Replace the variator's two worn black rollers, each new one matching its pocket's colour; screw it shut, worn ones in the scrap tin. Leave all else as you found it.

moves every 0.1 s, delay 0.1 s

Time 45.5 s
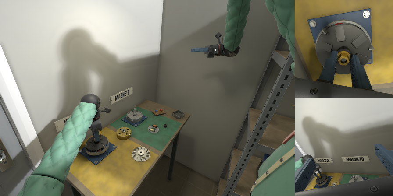C527 R570528474402507516517514598110e580437386 L436637394500600500547500412025e440604269

L501498500501558500500
L502497500500558500500
L502498499500558500500
L501498500500558500500
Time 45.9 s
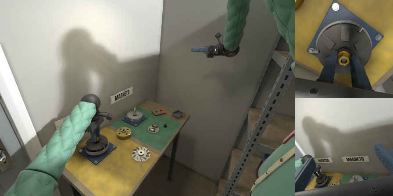C527 R570528474402507516517514598110e580437386 L436637394500600500457500410025e436596268

L501498500500558500500e495485505
L502498500500558500500
L501497500500558500500
L501499500500557500500
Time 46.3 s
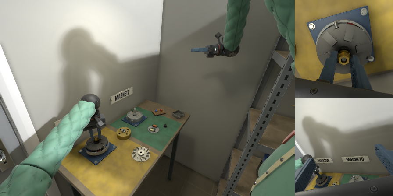C527 R570528474402507516517514598110e580437386 L436637394500600500408500461025e434591267

L501498500500558500500e496488506
L502499499500558500500
L501497500500559500500
L502498500500558500500
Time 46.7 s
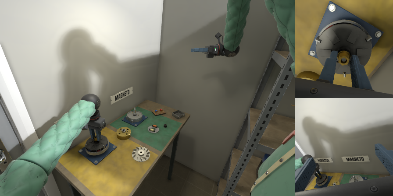C527 R570528474402507516517514598110e580437386 L436637394500600500410500543025e432586267

L502498500500557500500e498490506
L501498500500557500500
L501497500500558500500
L502498500500558500500
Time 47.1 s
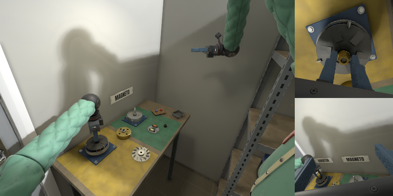C527 R570528474402507516517514598110e580437386 L435637394500600500470500595025e431581267

L502499500500558500500e499493506
L501498500501557500500
L501498500501553500500
L502498499500547500500
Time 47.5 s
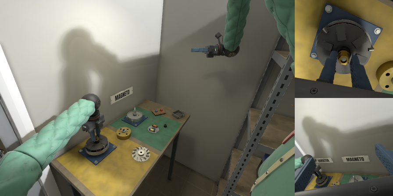C527 R570528474402507516517514598110e580437386 L436637394500600500550500587025e430577267

L502498500500529500500e500496508
L501498500500512500500
hold
hold
